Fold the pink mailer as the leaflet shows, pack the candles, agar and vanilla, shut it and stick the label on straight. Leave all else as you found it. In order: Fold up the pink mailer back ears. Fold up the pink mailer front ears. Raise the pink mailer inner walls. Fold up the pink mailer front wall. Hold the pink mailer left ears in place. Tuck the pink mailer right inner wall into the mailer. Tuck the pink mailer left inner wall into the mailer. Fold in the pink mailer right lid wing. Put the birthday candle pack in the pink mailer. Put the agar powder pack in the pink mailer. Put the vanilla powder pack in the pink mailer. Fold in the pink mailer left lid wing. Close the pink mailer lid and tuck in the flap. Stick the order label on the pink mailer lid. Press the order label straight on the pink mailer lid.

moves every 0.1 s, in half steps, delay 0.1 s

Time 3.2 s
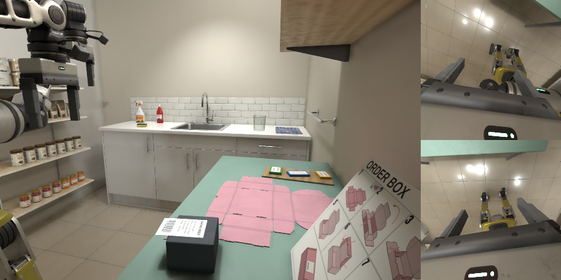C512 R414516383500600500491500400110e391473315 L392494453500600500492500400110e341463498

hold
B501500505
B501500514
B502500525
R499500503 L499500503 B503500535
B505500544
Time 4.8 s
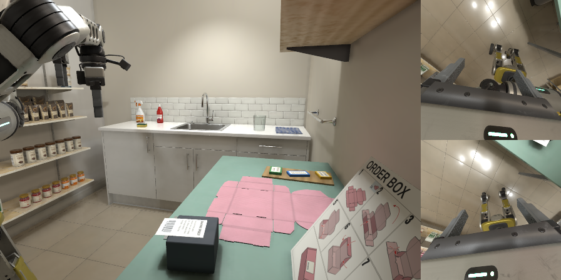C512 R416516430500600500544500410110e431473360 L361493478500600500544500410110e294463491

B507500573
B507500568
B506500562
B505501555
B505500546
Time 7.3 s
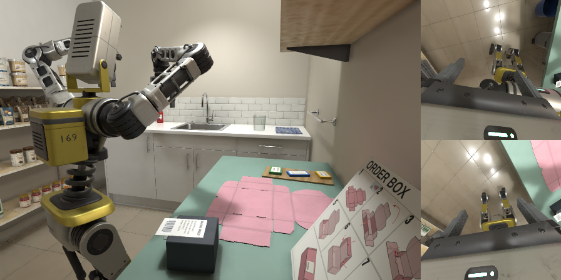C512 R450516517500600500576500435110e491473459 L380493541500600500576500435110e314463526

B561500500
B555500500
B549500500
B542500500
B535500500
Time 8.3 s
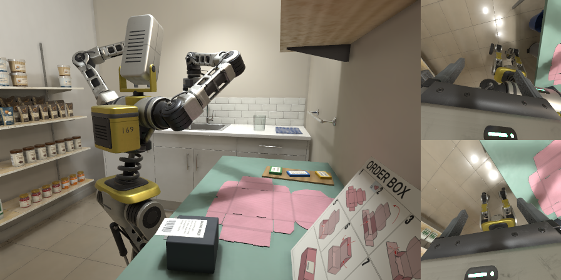C512 R479516551500600500576500435110e520473493 L409493575500600500576500435110e343463560

B501500483
B503500474
R502500499 L503500501 B504500465
L503500501 B505500457
B506500450
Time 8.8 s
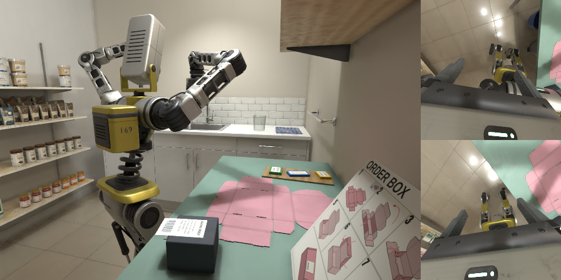C512 R484516547500600500570500429110e520473486 L416493576500600500570500429110e349463566

R502500499 B507500444
B507499438
B507499432
L501500497 B507499427
B508500423
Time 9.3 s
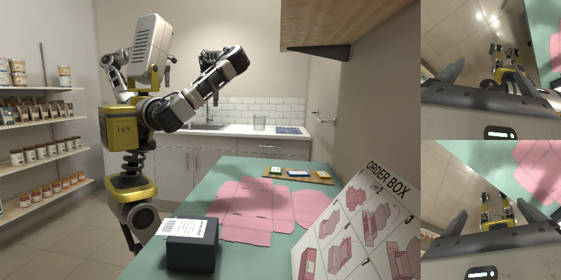C512 R498516533500600500553500415110e520473466 L438493577500600500553500415110e370463582

B509500421
B509500419
B509499418
R499500498 B508499417
B508499418
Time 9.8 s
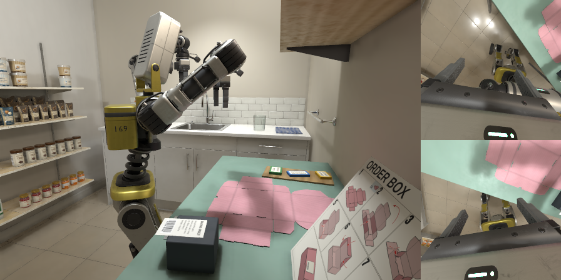C512 R511516511500600500526500403110e512473440 L466493570500600500526500403110e403463595

L500500500 B508499420
B509499423
B508500426
B507500431
B507500436
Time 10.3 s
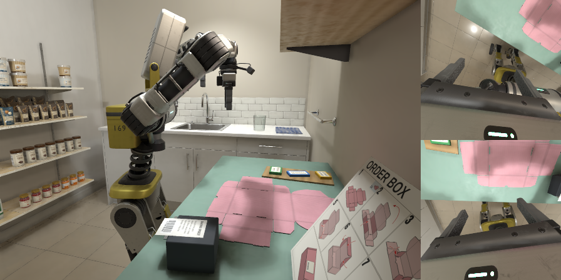C512 R516516486500600500496500400110e496473418 L492493555500600500496500400110e438463598

B506500442
B505500449
B505499457
B504499464
B503500472
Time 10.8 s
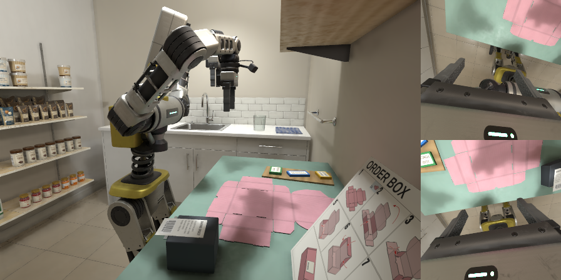C512 R515516468500600500475500403110e482473406 L506493541500600500475500403110e463463594

R501500502 L499500503 B502500480
B501500489
hold
hold
hold
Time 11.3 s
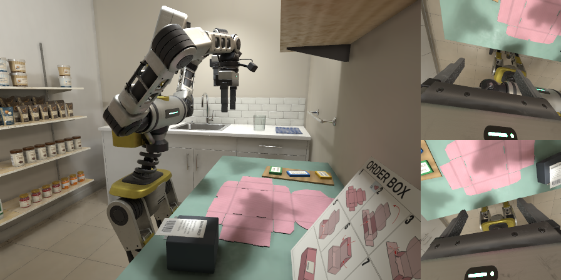C512 R515516463500600500469500405110e477473403 L509493536500600500469500405110e470463592

hold
hold
hold
L502500504498498501500
L503500507496496500500
L509500514493494499500
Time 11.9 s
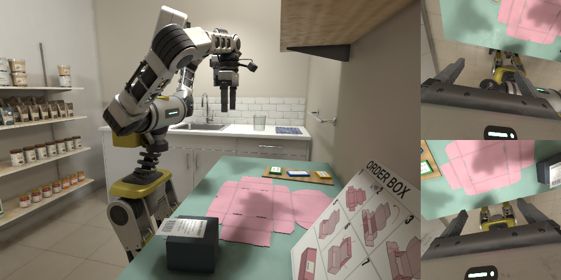C512 R515516463500600500469500405110e477473403 L510493537500600499470499405110e470463592

L511500519491490500500e493516519
L514502524487488502500e491520522
L516504530483486501500e493528528
L521506534481484502500e496536533
L522510538479482503500e497542535
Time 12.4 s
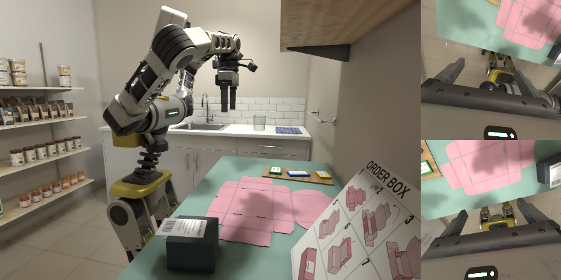C512 R515516463500600500469500405110e477473403 L513494543500599487480487403110e469468598

L525514539476480505500e498548538
L528520540474480506500e501554539
L530528541473482508500e505558538
L531534538474482510500e510564535
L533540533473484513500e517568532
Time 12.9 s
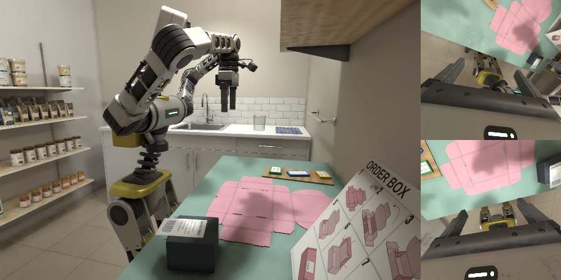C512 R515516463500600500469500405110e477473403 L521500554498593463499463407110e469482608

L536548525474486515500e524572528
L540556514475488516500e531574523
L541560503475492518500e539574517
L540564490476496520500e546572509
L539566475481498520500e554568501
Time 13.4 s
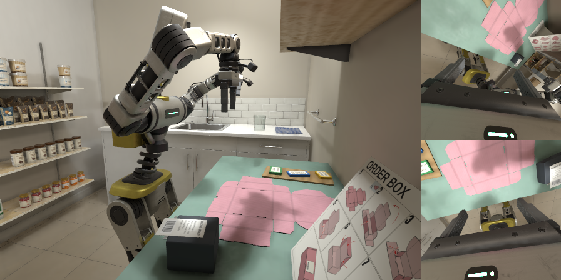C512 R515515463500600500469500405110e477473403 L531514558490580441516443420110e477502615

L539568461483502521500e562566495
L536566450488506521500e567558484
L533564438494508520500e570552476
Re500498500 L532564427498510519500e575542467
L538562416502514513500e582530459
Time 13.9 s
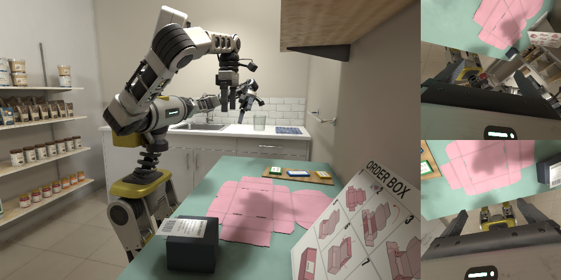C512 R515515463500600500469500405110e477473403 L541532545472569433525438426110e494519612

L546558405504514505500e584520449
L547560398508514498500e587512437
L542558398512516492500e582504430
L537554401515516489500e576486426
L533550407519516484500e565476427
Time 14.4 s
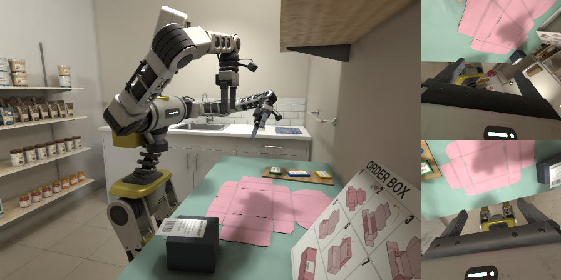C512 R515516463500600500469500405110e477473403 L552548519462573443514444418110e517524596

L529546416522516481500e558472426
L527542427523514478500e548468424
L528536438522514476500e539462428
L529532449524514475500e530462433
L529524458524512475500e523458436
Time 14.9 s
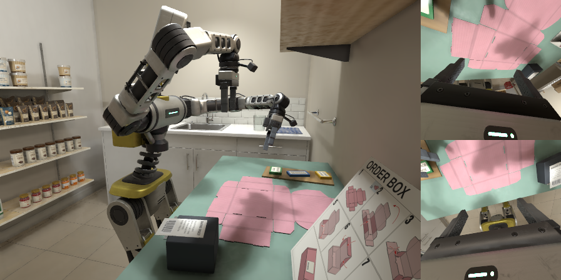C512 R515516463500600500469500405110e477473403 L560559498470589465492462408110e531516576

L528518467521510475500e515458444
L529512473519510475500e511464448
L528508480518510478500e506466453
L526504485517508479500e504468458
L522500490514506482500e501472469
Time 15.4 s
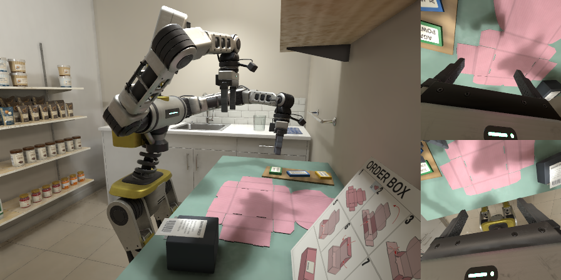C512 R515516463500600500469500405110e477473403 L568563490488598486477484404110e535505560

L519498493511504486500e500480476
L515498495508502489500e499486483
L509500496504502494500e499492489
hold
L500500500
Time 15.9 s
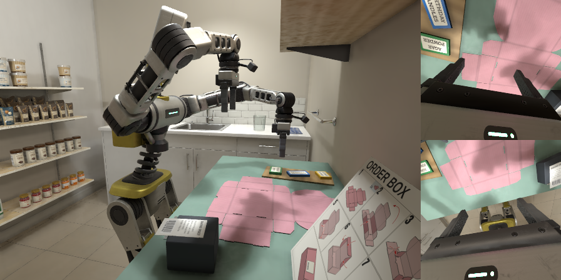C512 R515516463500600500469500405110e477473403 L572563489498600494473493404110e536500554

hold
hold
R524528467502500499460 L500544500502500499460
R546556434502498499460 L501580502502500499460
R557570420503498501460 L500564500502500499465
R556568422504498498489 L500522500
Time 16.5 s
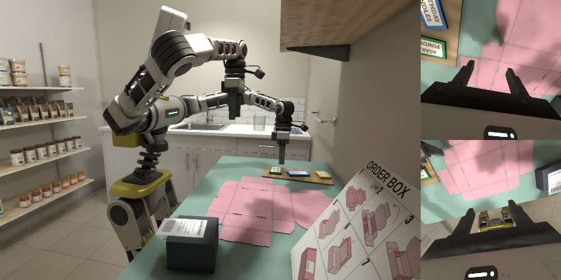C512 R521523454500600501470501405066e477478398 L572573489498600495473494404070e536504553

R553566424
R554566422502498499500e499540470
R558566422502498499500
R556566422504498498500 L500500500
R554566423
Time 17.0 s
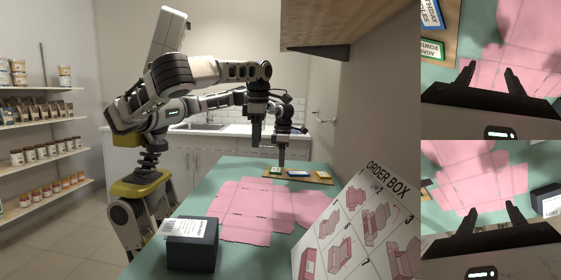C512 R536542433501600504471504404064e478490388 L572574489499600495473494404064e537505553

R554568423501498497500
R550574428501498497500
R543584437
R529598459
R516600482e512542501
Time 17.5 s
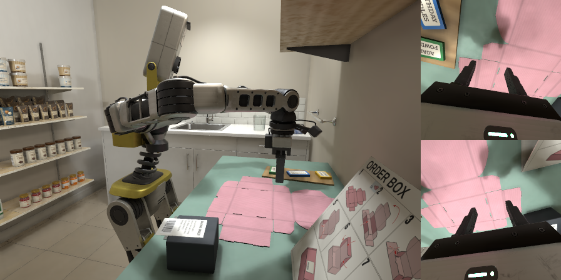C512 R549562414501600506473506404064e480503385 L572574489499600495473494404064e537505553

R506564495e507526501
R502522499e503506501
R501500502
hold
hold
